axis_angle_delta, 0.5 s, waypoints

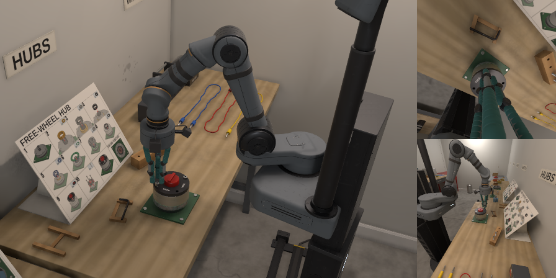R 432 241 125, 1 -1 -100, 100 -2 1, 17. Base. Camera -206 1168 1013, 38 -75 -55, -87 -49 7

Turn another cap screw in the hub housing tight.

position: 0.1 0.0 -1.4; rotation: 0.01 0.01 1.00 31.5
base: 0.0 0.0 0.0
